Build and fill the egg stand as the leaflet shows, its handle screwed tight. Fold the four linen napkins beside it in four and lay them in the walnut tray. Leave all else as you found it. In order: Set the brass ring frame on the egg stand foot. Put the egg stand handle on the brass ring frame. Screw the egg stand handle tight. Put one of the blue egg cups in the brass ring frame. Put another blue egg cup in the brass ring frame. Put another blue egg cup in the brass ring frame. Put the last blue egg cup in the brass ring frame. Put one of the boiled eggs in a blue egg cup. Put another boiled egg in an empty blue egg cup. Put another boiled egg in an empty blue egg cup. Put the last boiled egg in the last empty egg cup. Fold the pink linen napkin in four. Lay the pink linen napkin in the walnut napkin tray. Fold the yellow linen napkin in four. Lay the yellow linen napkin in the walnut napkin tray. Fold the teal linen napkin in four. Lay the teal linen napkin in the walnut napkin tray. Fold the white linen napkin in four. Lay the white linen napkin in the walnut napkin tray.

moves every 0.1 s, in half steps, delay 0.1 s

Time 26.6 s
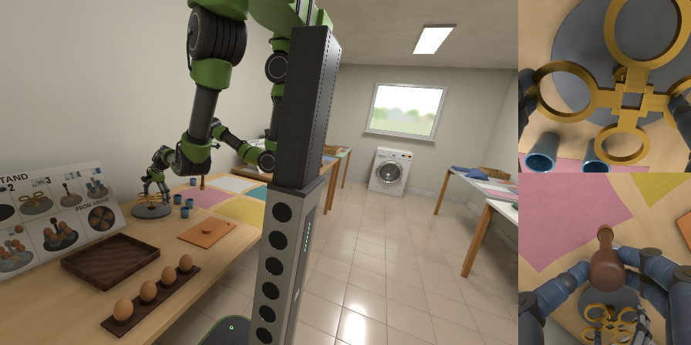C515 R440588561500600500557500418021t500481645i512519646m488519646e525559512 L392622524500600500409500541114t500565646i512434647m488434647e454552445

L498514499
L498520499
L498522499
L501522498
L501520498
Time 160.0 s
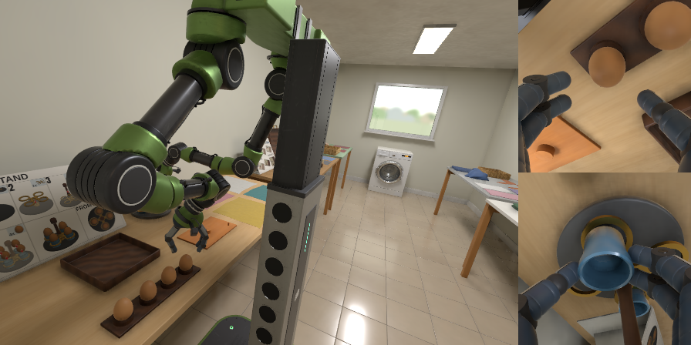C515 R391620542486597482578500437038t500472645i512529646m488527646e496569519 L457619423495599513408501462059t500538645i512462646m488463646e446539346

hold
R504500498
R502502497
R503506495
R503512495
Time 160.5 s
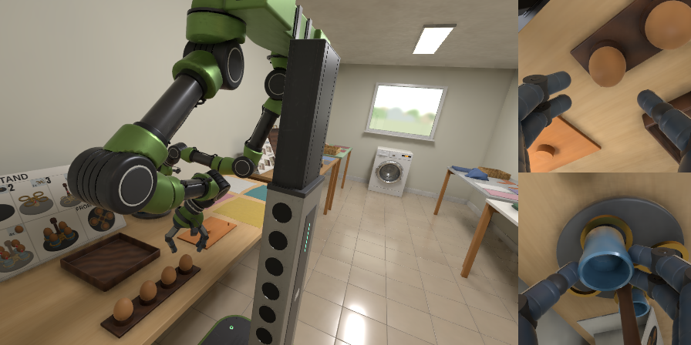C515 R391620541486597482578500437038t500472645i512529646m488527646e496569519 L457619423495599513408501462059t500538645i512462646m488463646e447539346

R503516495
R504520498
R503520499
R502520501
R502518501
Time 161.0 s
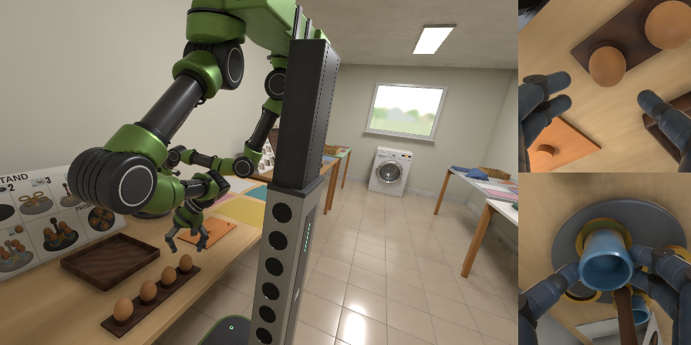C515 R391624541486597482577500437038t500472645i512529646m488527646e497569519 L457619423495599513408501462059t500538645i512462646m488463646e447539346

R502518501
R502514501
R502510501
hold
hold
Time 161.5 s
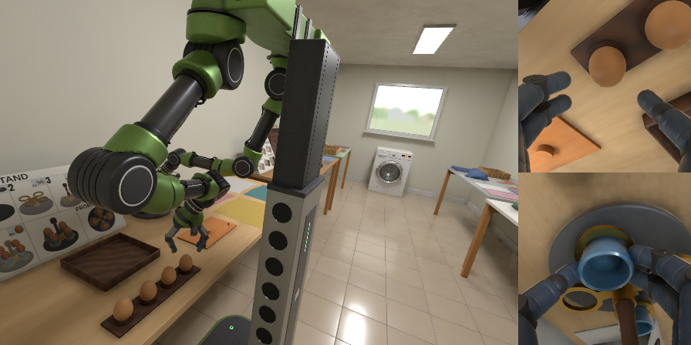C515 R391627541486597482578500437038t500472645i512529646m488527646e496569519 L457619423495599513408501462059t500538645i512462646m488463646e447539346

hold
Rt500505499i500495499m500497499
Rt500501500i500500501m500500501
Rt500499500i500502500m500502500
Rt500497500i500503500m500503500
Rt500496500i500504500m500504500
Rt500491500i500508500m500508500
Rt500491500m500509500
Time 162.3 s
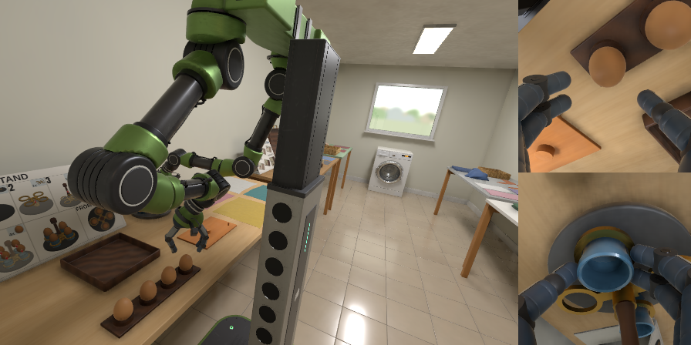C515 R391628541486597482578500437044t500469645i512531646m488529646e496569519 L457619423495599513408501462059t500538645i512462646m488463646e447539346

hold
Rt500497500i500503500
hold
hold
hold
R504492501
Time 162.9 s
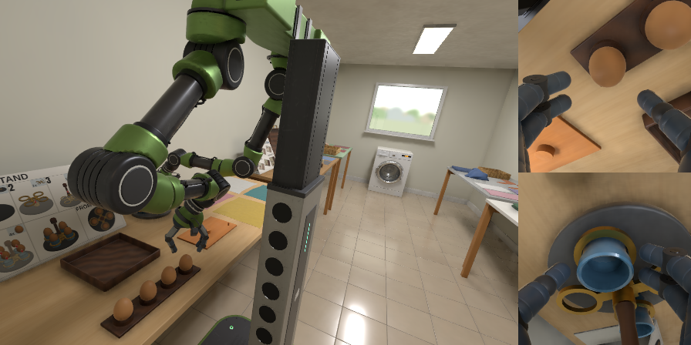C515 R391628541486597482578500437061t500460645i512539646m488538646e496569519 L457619423495599513408501462059t500538645i512462646m488463646e447539346

R503486502
R505472503
R508460506500502500500
R520456509500512500500
R537462510501522498500
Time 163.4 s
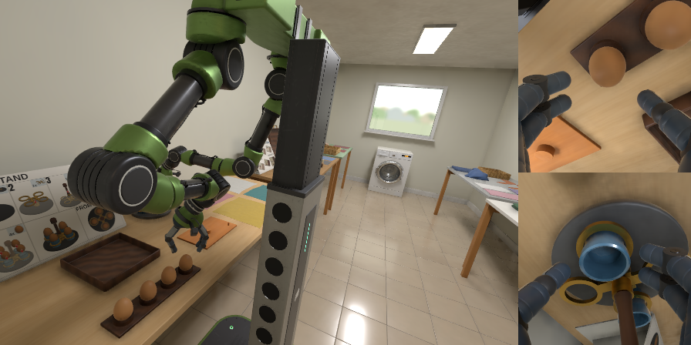C515 R391623541486597482577500436061t500460645i512539646m488538646e497570519 L457619423495599513408501462059t500538645i512462646m488463646e447539346

R550476512502532497500
R557488512502538497500
R559498513502540497500
R559502513502540497500
R557502512502540497500
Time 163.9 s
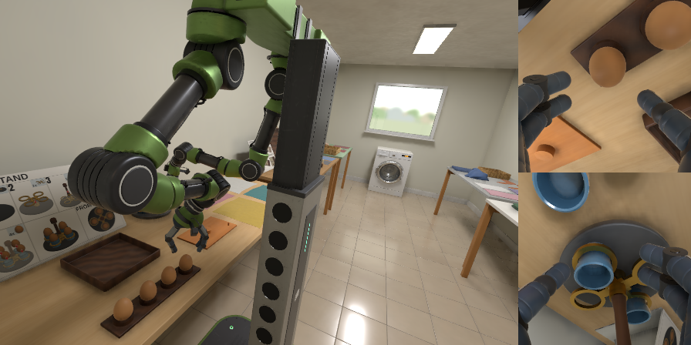C515 R401619544483598487559500420061t500460645i512539646m488538646e504572517 L457619423495599513408501462059t500538645i512462646m488463646e447539346

R557502512501540496500
R558504510502540494500
R559502513502540494500
R560504511503540495500
R559502513502540497500
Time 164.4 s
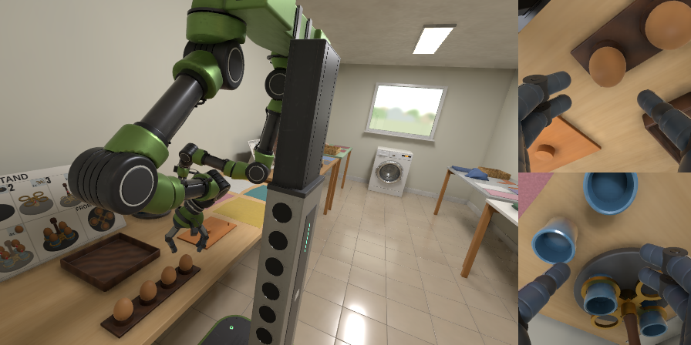C515 R413620546484598493533499406061t500460645i512539646m488538646e512573515 L457619423495599513408501462059t500538645i512462646m488463646e447539346

R560504511502540497500
R557504512501540496500
R549512509501534496500
R536520507502526497500
R521524505
